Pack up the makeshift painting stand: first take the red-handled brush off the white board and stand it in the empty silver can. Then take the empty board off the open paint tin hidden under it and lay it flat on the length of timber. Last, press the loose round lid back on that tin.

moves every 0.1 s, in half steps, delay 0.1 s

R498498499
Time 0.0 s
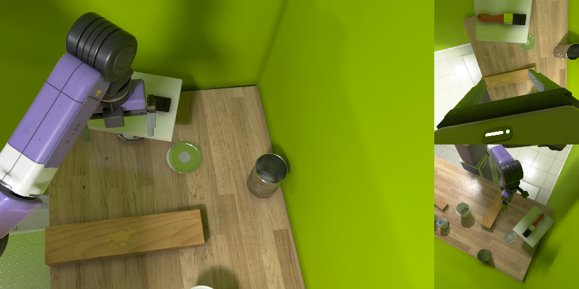C564 R469695348500600500599500516110e420665290

R498492499
R497478500e500482500
R499462502e500464500
R500452500e500454500
R498448499e500454503
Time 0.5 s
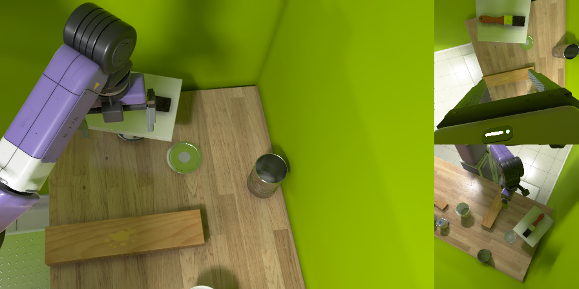C564 R469689348500600500599500516110e420661290

R497454500e500460500
R497462500e500462500
R498470499e500468497
R498484499e500482497
hold
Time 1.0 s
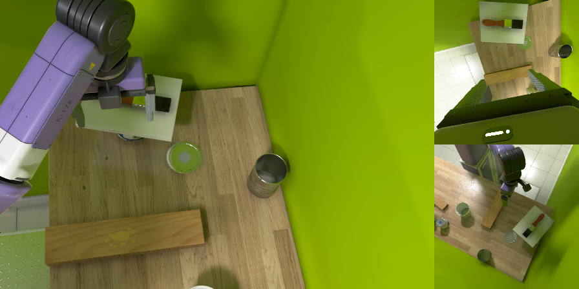C564 R469679348500600500599500516110e420649290

hold
hold
hold
R506504519501494498496e504492508
R514514542503488500500e514488522
R522522562503482500500e524484539
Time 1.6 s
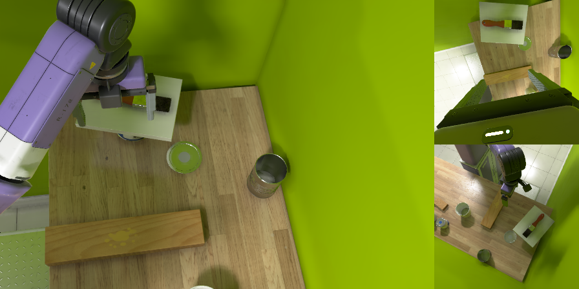C564 R470680350500600500598500518107e421648290

R529528577503476500500e524480546
R530532585504472498500e524476552
R528534589507470497500e526486553
R524536586508470496500e530504554
R518540584506468495492
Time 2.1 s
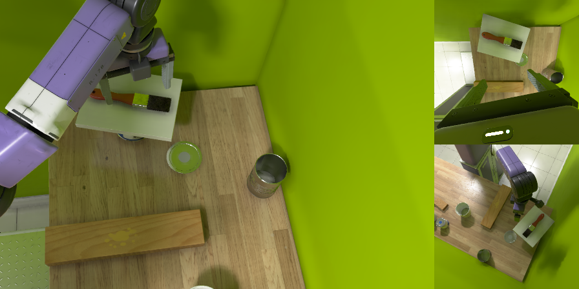C564 R478688371500600503592499540106e428643303

R510542579506466495500
R502542570505466493484
R494544560505466493500e514528522
R486544551505464493491
R477542540504466491500
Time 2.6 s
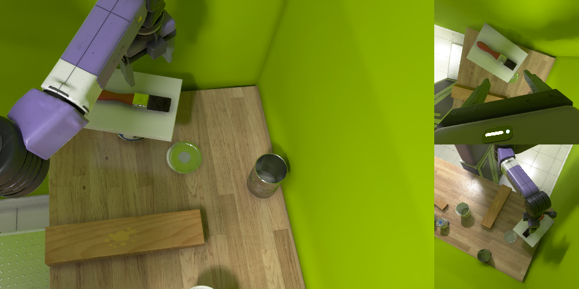C564 R481701391503600508574493567089e435651315

R466542530503466490488
R456544520501466488500
R447546512500466490489e495524477
R440546501497468488500e493518475
R435546495495468487500e491516474
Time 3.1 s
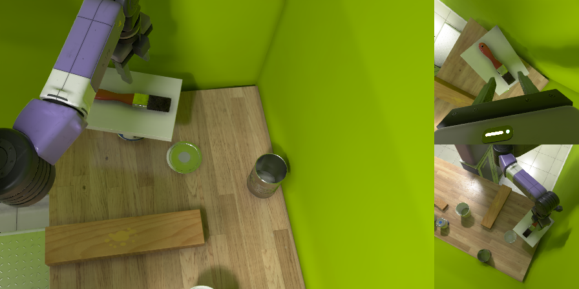C564 R471714399508599511547486587057e435659313

R431546490492470487500
R431546490489472485500
R439544496484476484500
R450542501482480487500
R464532506484486488500
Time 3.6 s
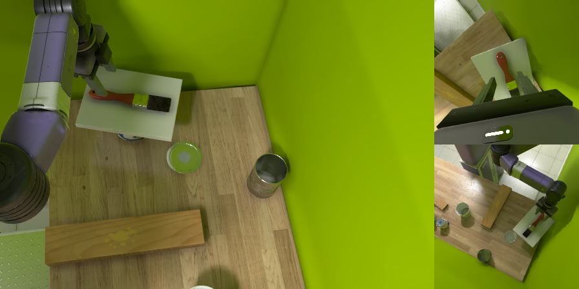C564 R454727398520598505520491598057e434662309

R477522508487490491500
R488510506492494494500
hold
hold
hold
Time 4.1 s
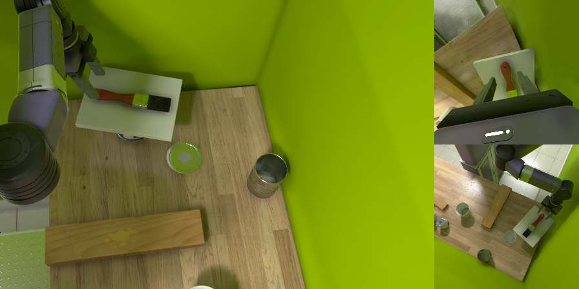C564 R448733399527596497511500599057e437662317

hold
hold
R498496499
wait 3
R500510500
R503522500
R506534499e501514498
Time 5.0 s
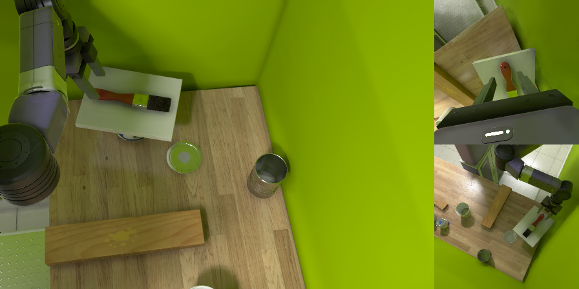C564 R449735399527596497511500599057e437663316

R507540500
R506536499
R503526500
R500514497
hold
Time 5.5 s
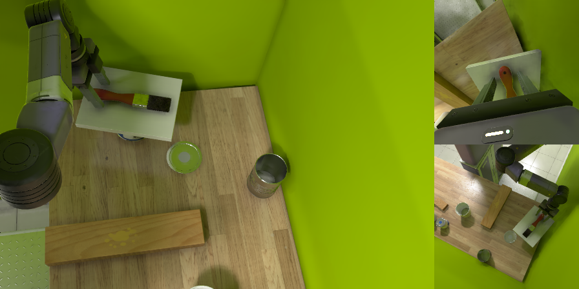C564 R451744399527596497511500599057e438668317

R498498499
R497496500500498500460
R497498500500498500460
R498498499500500500460
R498498499500502500460
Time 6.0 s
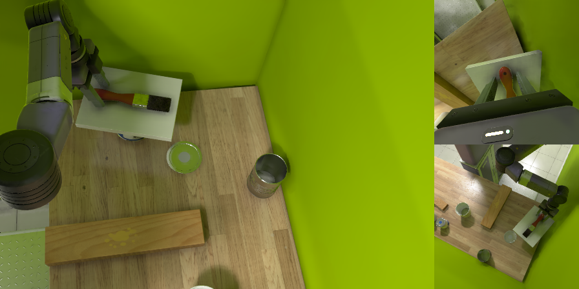C564 R450744399527596497510500599040e437668317

R500496500500500500469
hold
R498498499500500500500
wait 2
R501482498
R508464499503502500500
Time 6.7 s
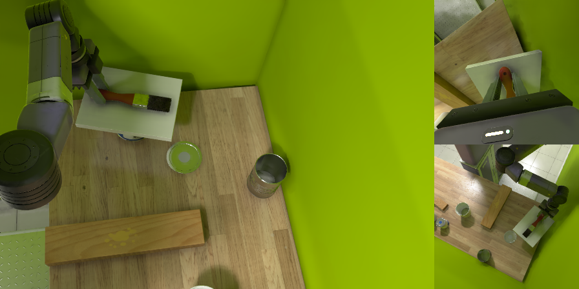C564 R450744399527596497511500599030e437668317

R529452501507508497500
R550450502510512497500
R575452502516516494500
R592456499521520491500e488496469
R600460500524522490500e490504473
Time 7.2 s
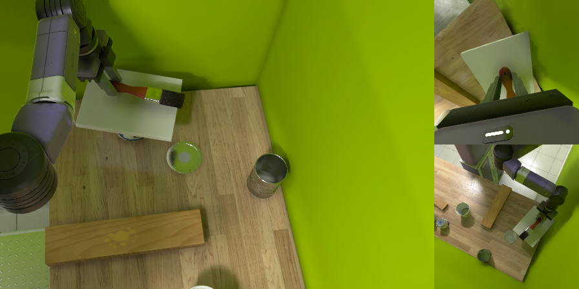C564 R462733399529596503519492598030e436664313

R599460502526524491500e492512480
R596462503527526490500e495512487
R591464503525526489500e495512487
R586464503526526487500
R582464502526526487500
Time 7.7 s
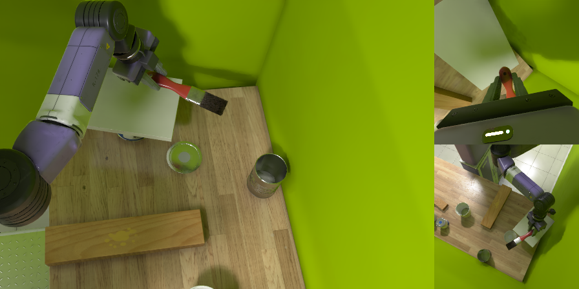C564 R489723400538591517539467586030e434666308

R576464503525526489500
R571468504527526490500
R565470502526526487500e498518496
R562470500526524487500e498516496
R557472499526524487500
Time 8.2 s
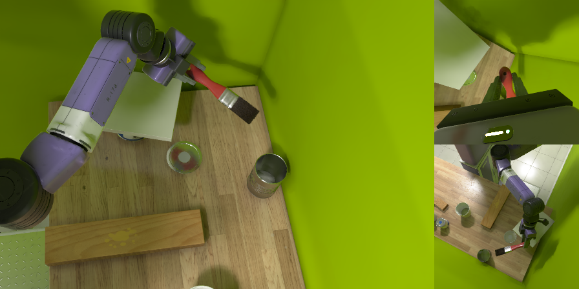C564 R510715400553580527553444563030e434672307

R556474498525526489500
R550474499525526489500
R548474498526524487500
R545476495528524488500
R543478494528526488500
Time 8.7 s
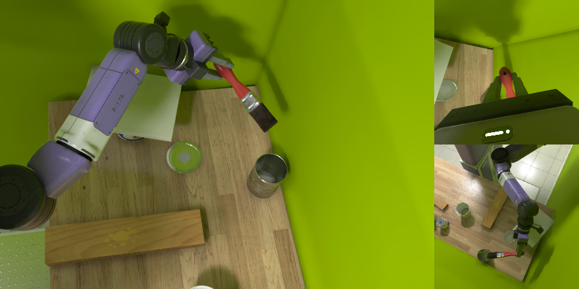C564 R525708399568567531558426534030e434679308

R539480493525526489500
R535478493525524489500
R533480492525524489500e497532510
R531482490526526487500e498532513
R530484489526526487500e497536515
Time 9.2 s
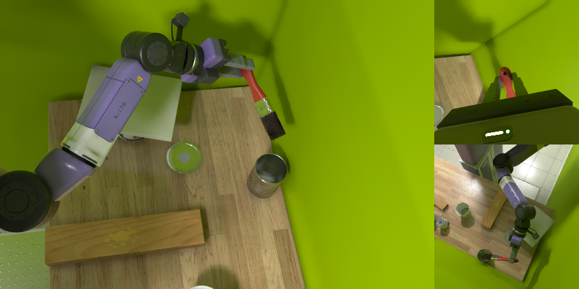C564 R537703398581552528554416500030e433688311

R528484485525524489500e496542519
R526486484525524489500e495544521
R523486485526526487500
R519488484526526487500
R518488481525524489500
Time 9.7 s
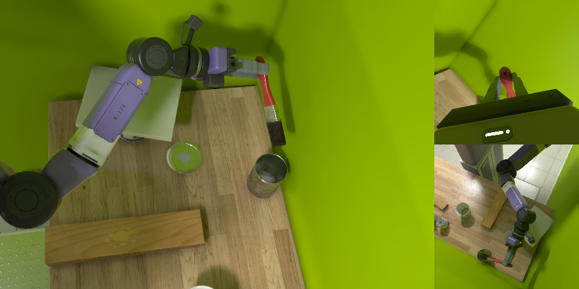C564 R545700394591536519540415466030e432699316

R517490480525524489500
R515490479527526490500
R514492480528524488500
R513494475526524487500
R510494475525526489500
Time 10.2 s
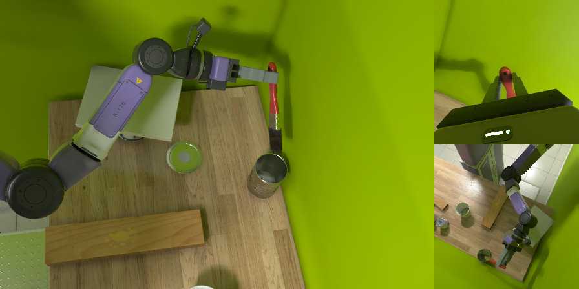C564 R550698389597523504521424438030e431709324

R509494474525526489500e498518530
R507496473525524489500
R508498471527524490500
R505500472528524488500
R504500471526524487500
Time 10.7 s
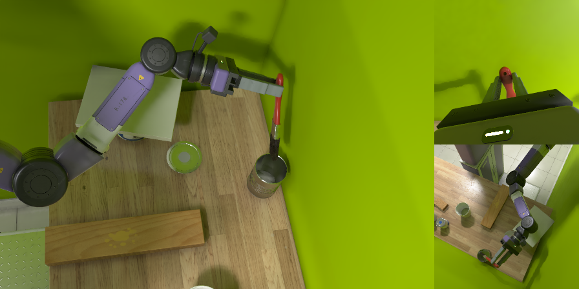C564 R553698381598514486497442419030e430715333

R503500468525524489500
R502502467527524490500
R500502466527524490500
R500502466527524490500
R498504464527526490500e505490523
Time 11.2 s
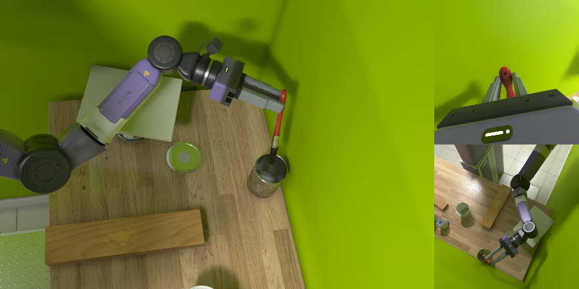C564 R555699373594510467472466410030e429718341

R497506463527524490500
R498506462525524489500
R496508465524522490500
R496504470520518492500
R496502478516514494500
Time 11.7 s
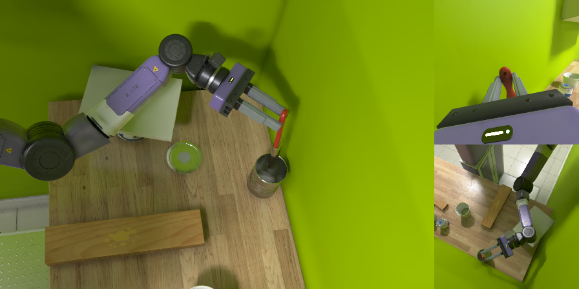C564 R554702363585511449450492414030e431716347

R497500488
hold
hold
hold
R496516499498500496500
R494540501496500495500
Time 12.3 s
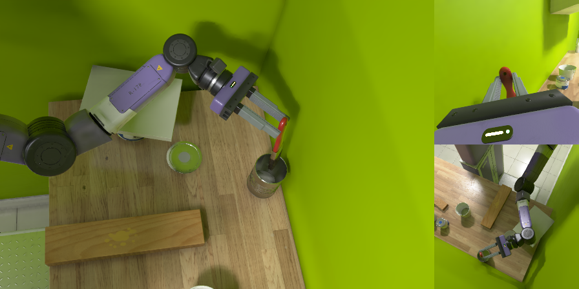C564 R554703360582513445445500417030e431715349

R492562501496500495500
R492574501496500495500
R493582503e483526503
R493580503e488518503
R493568500
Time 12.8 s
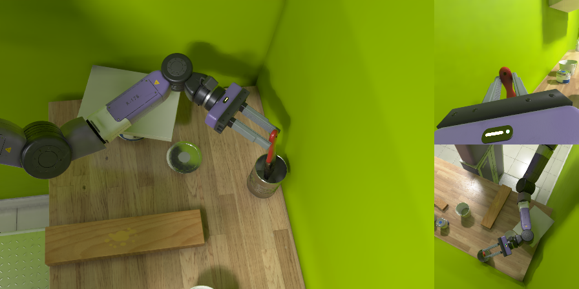C564 R553721361583508445444499417030e427722350

R494556501
R496538499
R497522500
R497508500
hold
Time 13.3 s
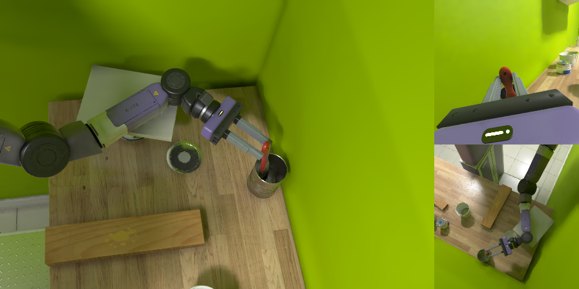C564 R552735361583508445444499417030e424725352

hold
hold
hold
R497496498
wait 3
R498496499500500500530
hold
hold
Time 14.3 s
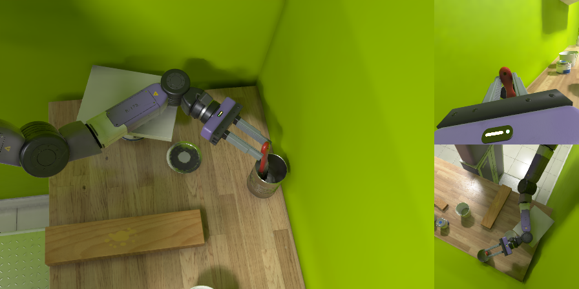C564 R552735361583508445444499417030e424726352

hold
hold
hold
hold
hold
R484492508
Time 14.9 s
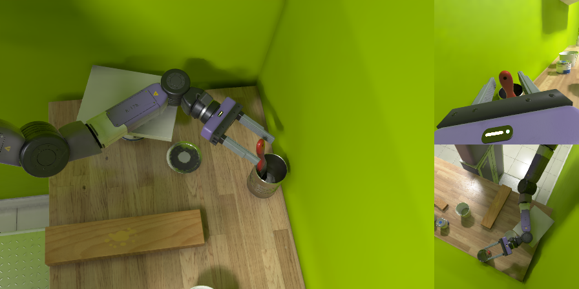C564 R552735361583508445444499417060e424726352

R470484515
R460478515504504501500
R453472508510508500500
R451468497516514499500
R453464484520520500500
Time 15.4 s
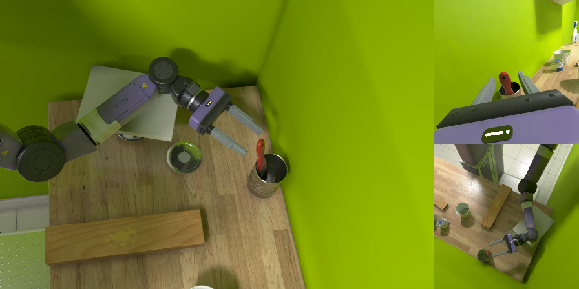C564 R543730364581512442442504419060e421730351

R454466475524522500500
R452470471528524498500e504494501
R448476470528524495500
R442480471529524494500
R437488472529522491500
